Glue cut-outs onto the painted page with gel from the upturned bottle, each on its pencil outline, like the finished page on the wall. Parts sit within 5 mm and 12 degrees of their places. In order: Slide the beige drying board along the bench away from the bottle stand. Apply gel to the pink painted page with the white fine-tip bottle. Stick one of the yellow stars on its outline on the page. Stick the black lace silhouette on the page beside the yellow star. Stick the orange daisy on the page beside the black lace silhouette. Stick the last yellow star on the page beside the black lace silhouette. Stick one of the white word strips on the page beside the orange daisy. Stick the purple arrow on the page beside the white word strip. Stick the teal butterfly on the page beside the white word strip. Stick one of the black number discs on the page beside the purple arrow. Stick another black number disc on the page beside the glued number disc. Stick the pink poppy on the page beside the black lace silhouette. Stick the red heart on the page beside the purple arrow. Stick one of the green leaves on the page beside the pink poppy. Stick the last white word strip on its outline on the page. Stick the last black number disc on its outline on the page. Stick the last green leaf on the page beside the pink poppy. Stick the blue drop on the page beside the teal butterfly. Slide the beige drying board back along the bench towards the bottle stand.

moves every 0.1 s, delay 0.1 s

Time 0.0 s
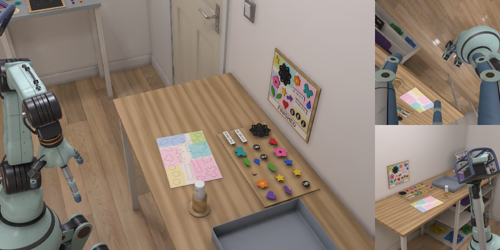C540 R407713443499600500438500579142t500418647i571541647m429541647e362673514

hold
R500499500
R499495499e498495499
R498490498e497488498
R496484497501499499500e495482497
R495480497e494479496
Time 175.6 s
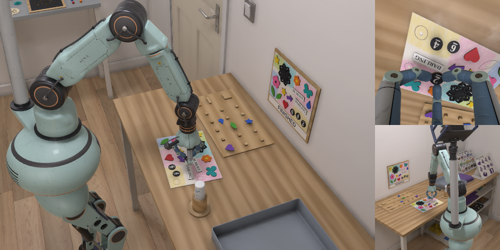C540 R493777524500600501488499599022t500479632i516509633m484508632e451639533

R479511464
R485516475500499500500i500499499
R491517486
R496511495
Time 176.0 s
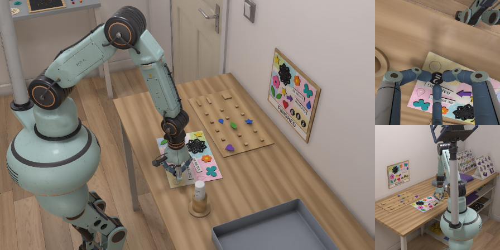C540 R483782508501600501485499599022t500479632i516509633m484508632e451641522

R499504499
hold
hold
R501505500499498501500
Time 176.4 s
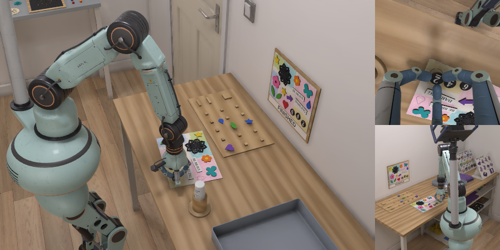C540 R482784508500600500485500599022t500479632i516509632m484508632e452642522

R502509500499496501500
R502509500500497500500
R501506500i499499500m500499500
Rt500501500i499500500m500499500
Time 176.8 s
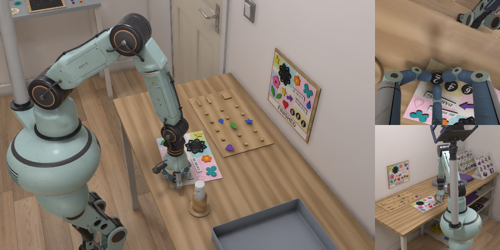C540 R483787508500600500481500598022t500479632i516509632m484508632e454645521

R500501500t500499500i501501500m499501500
Rt500496500i503502500m497502500
Ri504502500
Ri504502500m496503500
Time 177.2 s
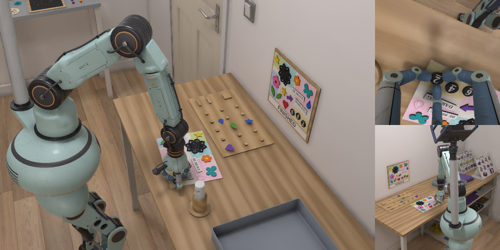C540 R483788508500600500481500598026t500477632i518510632m483509632e454645521

hold
hold
Ri501501500
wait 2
R500494500
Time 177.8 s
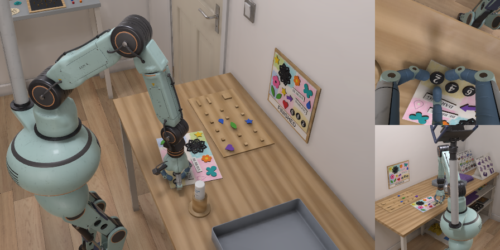C540 R483788508500600500481500598033t500475632i521512632m479512632e454645521

R501488501t500499500i501501500m498501500
R507483510
R514482520500501500500
R522485530500503500500
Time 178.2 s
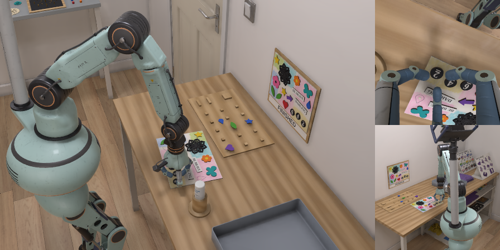C540 R485782510500600500482500598035t500475632i522513633m478512632e451641525

R528489537500505500500
R531492540501506500500
R531494541501506500500
R530496540500506500500
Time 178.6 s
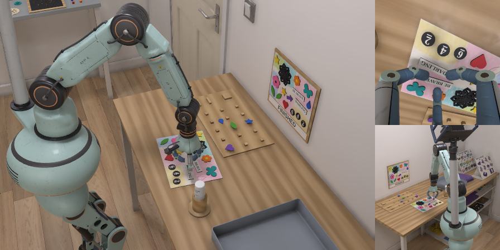C540 R498778526500600500489500599035t500474632i522513633m477513632e453642535

R531496540500506500500
R531497540501507500500
R530497541501507499500
R530498541501507499500
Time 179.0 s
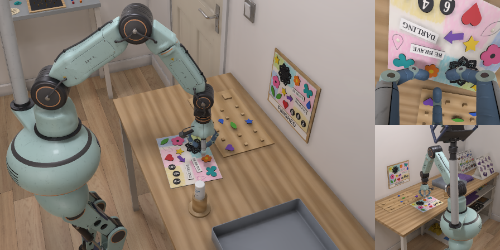C540 R511776543499600500499500600036t500474632i522513633m477513632e457647545

R530498540501507500500
R530499540500507500500
R531500540500506499500
R530502540501505499500
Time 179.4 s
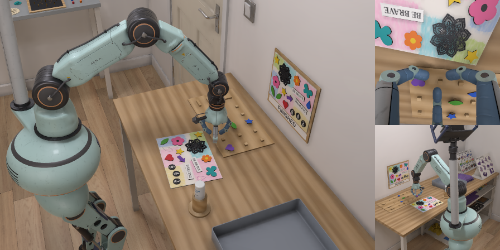C540 R525775560500600499510501600036t500474632i522513633m477513632e461657553

R530503539501505500500
R528505537501504500500
R525508534501503499500
R519511525500502499500
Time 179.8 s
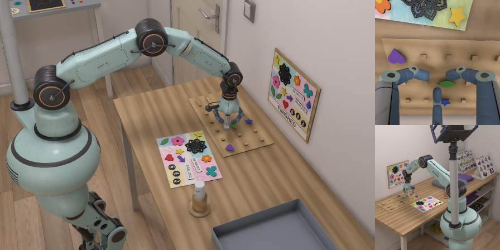C540 R538777577499600500516500599036t500474632i522513633m477513632e466672560

R512513516
R506509507
hold
hold
